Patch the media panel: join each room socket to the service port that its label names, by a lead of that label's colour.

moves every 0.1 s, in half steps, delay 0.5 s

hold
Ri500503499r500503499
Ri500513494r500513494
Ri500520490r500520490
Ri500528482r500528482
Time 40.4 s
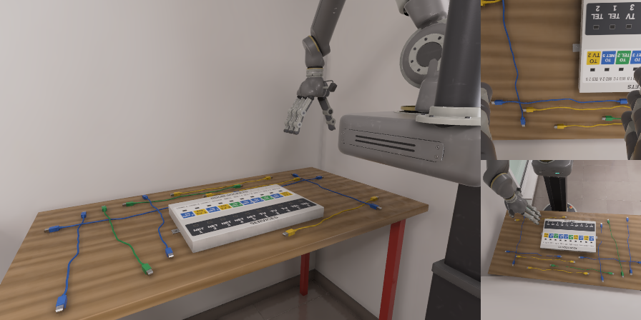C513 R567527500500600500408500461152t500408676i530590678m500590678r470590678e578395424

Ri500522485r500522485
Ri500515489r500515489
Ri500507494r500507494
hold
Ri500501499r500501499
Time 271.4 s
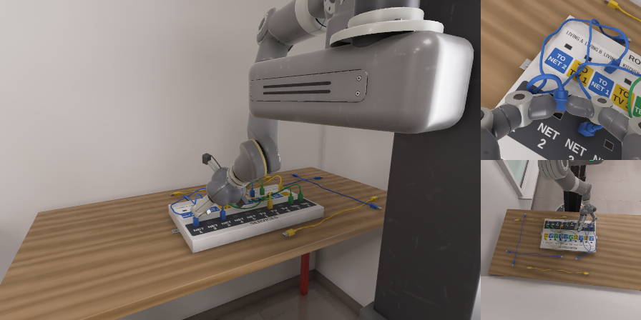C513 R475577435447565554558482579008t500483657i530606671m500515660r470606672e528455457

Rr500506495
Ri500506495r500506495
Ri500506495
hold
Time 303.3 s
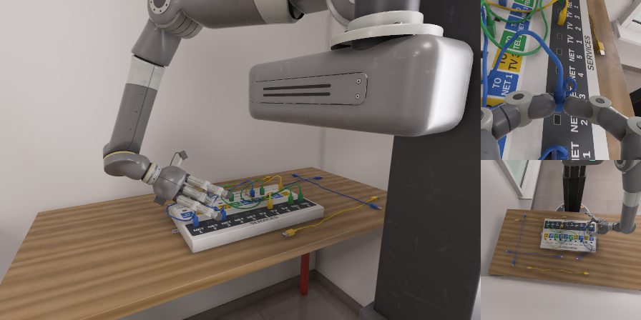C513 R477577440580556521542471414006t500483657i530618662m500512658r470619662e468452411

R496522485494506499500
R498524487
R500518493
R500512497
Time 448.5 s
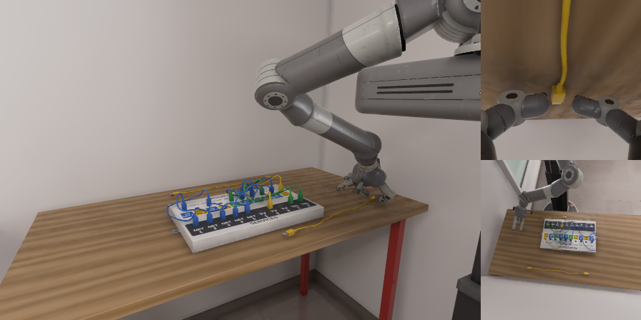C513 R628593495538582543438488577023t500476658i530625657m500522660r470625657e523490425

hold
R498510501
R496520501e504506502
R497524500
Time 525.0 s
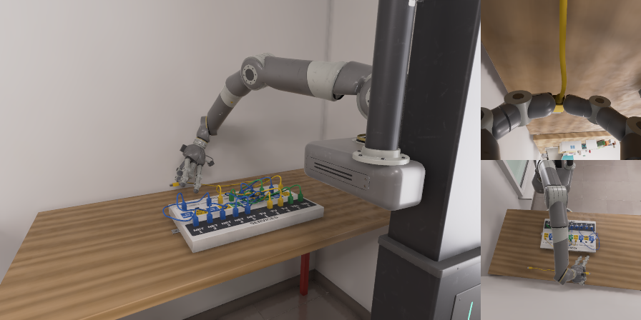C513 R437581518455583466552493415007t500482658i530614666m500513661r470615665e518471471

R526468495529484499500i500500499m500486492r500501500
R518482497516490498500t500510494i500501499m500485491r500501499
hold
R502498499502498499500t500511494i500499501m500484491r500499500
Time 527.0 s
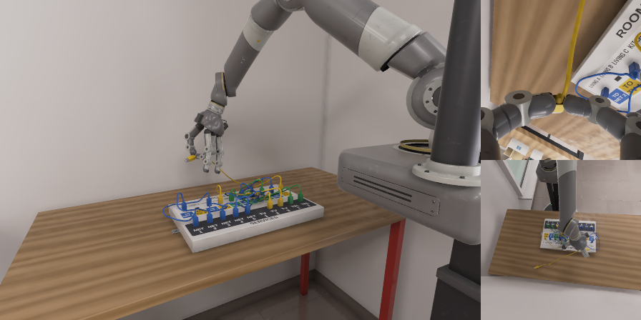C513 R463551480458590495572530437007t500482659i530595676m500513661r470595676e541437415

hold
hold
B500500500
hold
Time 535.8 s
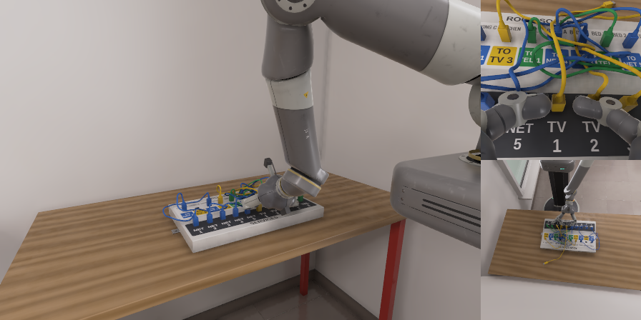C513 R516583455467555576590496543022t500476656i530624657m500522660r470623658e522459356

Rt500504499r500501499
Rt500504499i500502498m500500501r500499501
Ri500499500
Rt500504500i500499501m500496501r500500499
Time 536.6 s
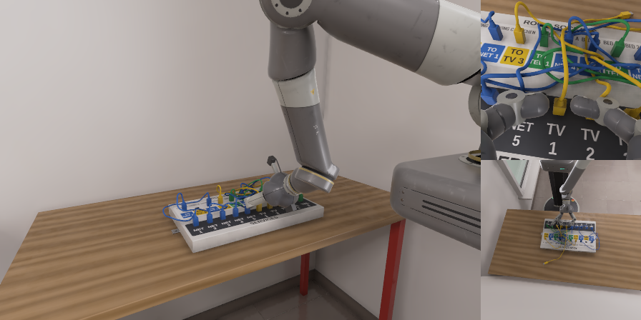C513 R516582455455554571584498555020t500477658i530625657m500520660r470625657e523459363

Rt500504499m500496499
R490500513t500501499i500499501m500496498
R490504513t500505497i500495505m500488494r500499501
R490510513t500508495i500493506m500482490r500495504
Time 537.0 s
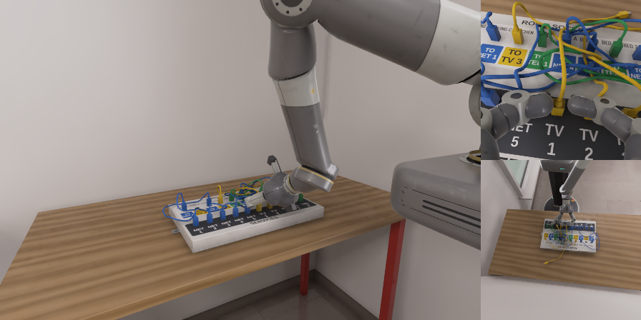C513 R516582456456554572585498553012t500481658i530625656m500516661r470623659e523459363

R488514514t500510494i500493506m500480489r500491507
R487516517t500507496i500492506m500487494r500489508
R489520518t500504499i500492506m500496500r500487510
R487524520t500502500i500492506m500500502r500487510
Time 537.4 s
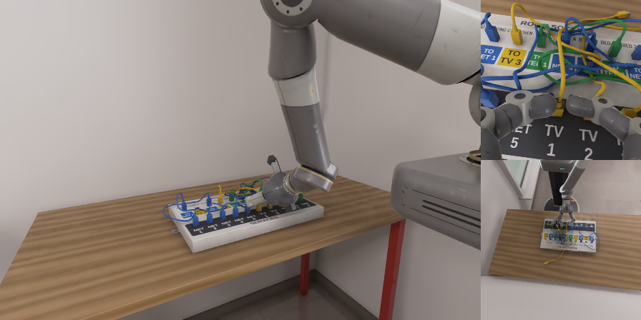C513 R516582456457554572585497553006t500484657i530623659m500513659r470623659e523459363

R487524520t500501501i500492505m500501503r500489509
Ri500495503r500490508
hold
Ri500497501r500491508
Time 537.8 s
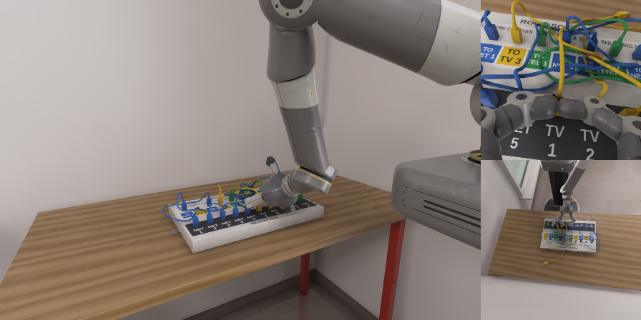C513 R516583456458553573585496552000t500485656i530613666m500506655r470622659e523460363

R489522518r500495505
R494514512t500499502i500503498m500505504r500497503e493520525
R499506506t500494502i500512492m500511505r500501499e497510520
R501504504t500491503i500518487m500515505r500504497e499508526
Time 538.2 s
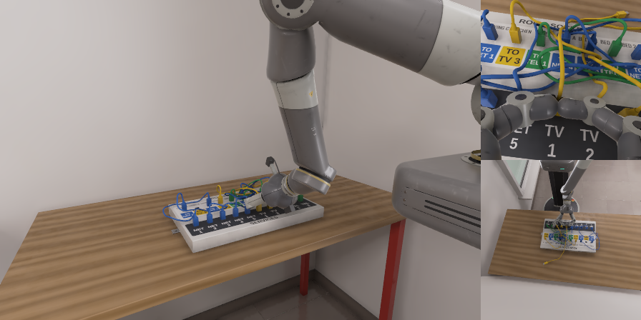C513 R516583456458554573585495552000t500485655i530607670m500506655r470622659e523460362

R499502506t500491502i500516488m500514504r500504496
R499502508501492502500t500491503i500509493m500513503r500502498
R502500509t500495501i500504497m500511503r500499500
R504494505t500499500m500511503
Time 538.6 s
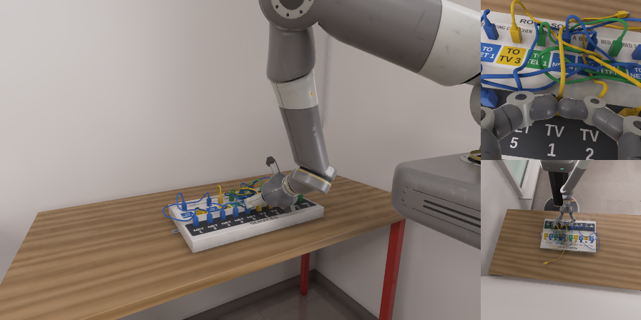C513 R516583456457554572585496553000t500485656i530609669m500508656r470623659e523460362

R504490502m500509503
R503492500r500498502
hold
Rm500501501
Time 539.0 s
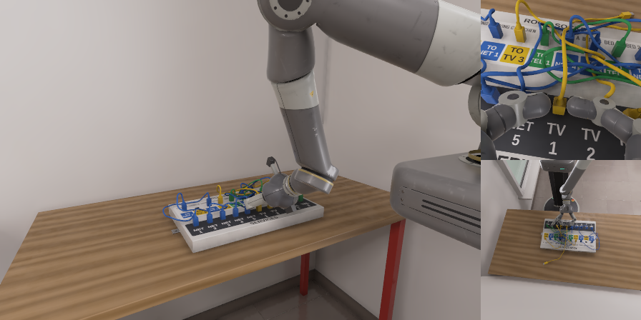C513 R516583455455553572583496555020t500476658i530624657m500519659r470626656e523460363

Rr500498502
R500496503m500499500r500498502
R500482503m500498500
R498462504
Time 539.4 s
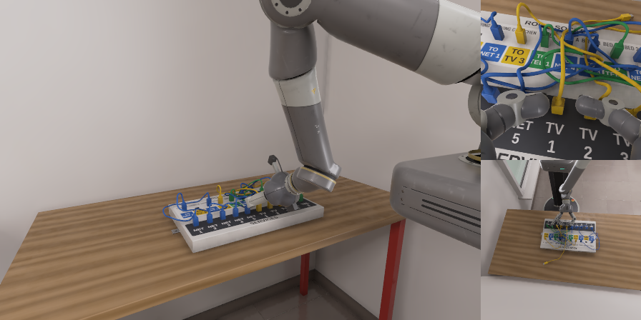C513 R516581455454553571583497556027t500476658i530625657m500526661r470625656e523459364

R493428508m500497499r500499501e536432485
R488404511m500497499r500501500e556410478
R485402514e565408480
R483414517e561422485
R485438516e544448489
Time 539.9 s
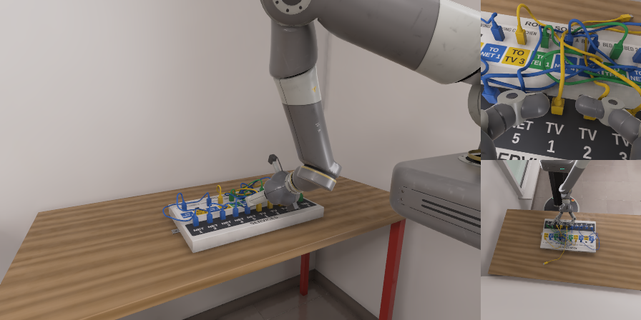C513 R516577455454553571583497556025t500476658i530625657m500525661r470624658e525454363

R489462508r500502498e527472493
R495484504
hold
hold
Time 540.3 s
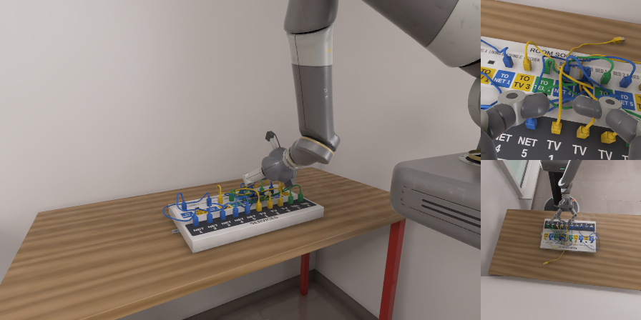C513 R513557458453553571582496557023t500476658i530625657m500522660r470623658e538436359

R500500500
B501500500
B509500500
B522500500
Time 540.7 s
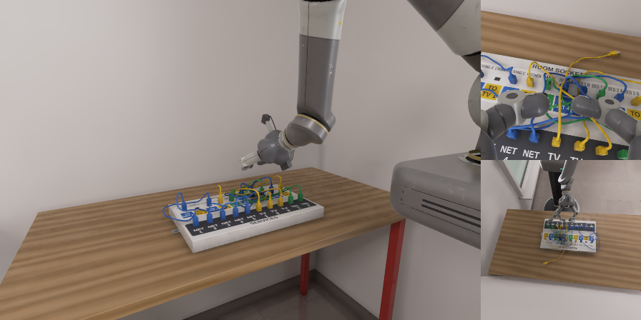C513 R512552459453553571582496557023t500476658i530625657m500522660r470623659e542432358

B530500500
B527500500
B513500500
hold
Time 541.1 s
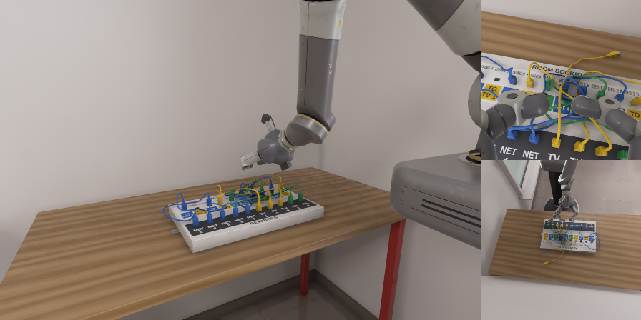C513 R511552460453553571582496557023t500476658i530625657m500522660r470623659e541432359

hold
R498494511504502495500 B501500500
R494490529506502488500
R491490549510502473500
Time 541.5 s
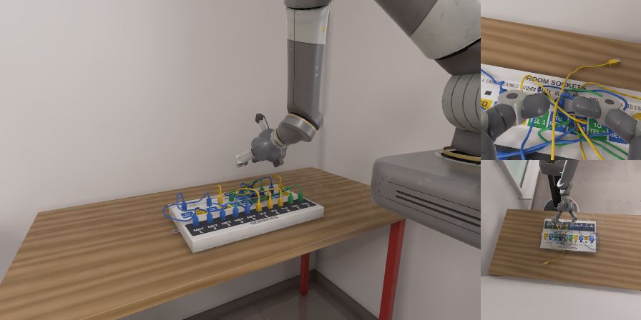C513 R507552471453553571582496557023t500476658i530625657m500522660r470623659e537432369

R492488573516502458500
R489492590516500448500e450558480
R489496600512496442500e451562501
R493498605508492437500e462552533
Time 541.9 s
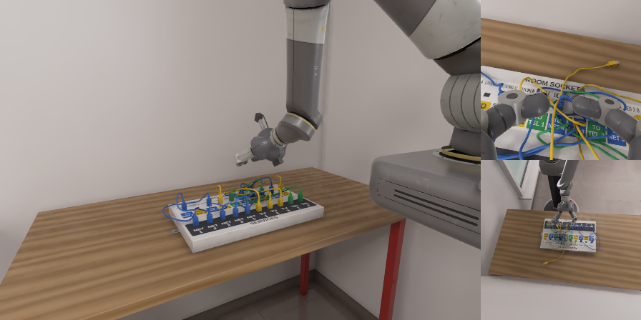C513 R507551472455553572582493556023t500476658i530625657m500522660r470623659e537432367

R497500607504486435500e476538562
R498506601500480436500
R500506594496476438500
R503508582492474442500
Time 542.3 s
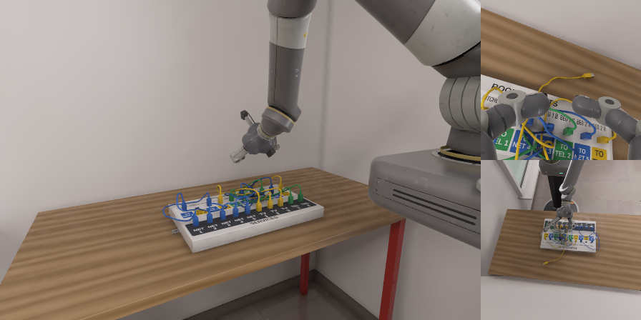C513 R505550492476558578572457555022t500476658i530625657m500522660r470623659e528442365

R505508574490472446500e532500601
R505512561489470451500e531506589
R504518549489470456500e532510581
R505520544489470458500e532514573
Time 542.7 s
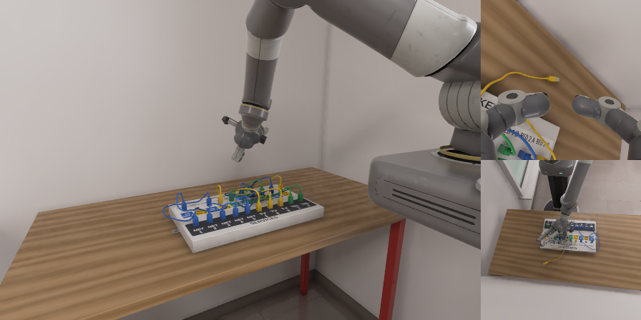C513 R504551511493564577540432561022t500476658i530625657m500522660r470623659e526448383

R506522538486468461500e527518567
R505526534484468462500e524522559
R506532528486468461500e522528556
R507542522484468462500e516536553
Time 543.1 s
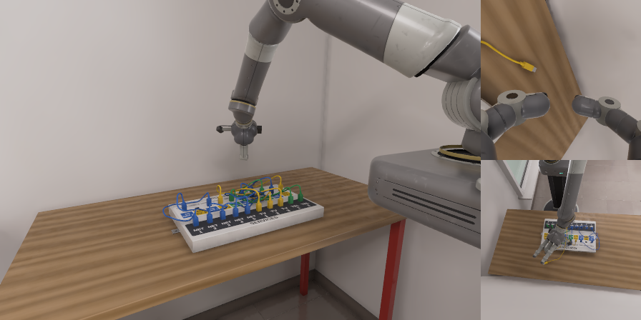C513 R506554527506571571492430571022t500476658i530625657m500522660r470623659e533449403

R505548521483466463500
R505562516483464463500
R506576511481466464500
R505584506482468469500
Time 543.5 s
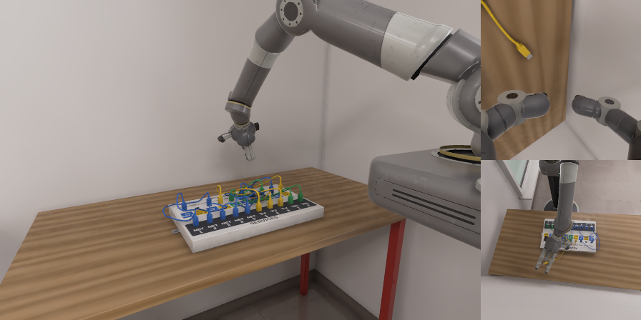C513 R507560535512575565455446571022t500476658i530625657m500522660r470623659e539454417

R502584503485474476500
R501566502489482486500
R500540500494490492500
R500516500
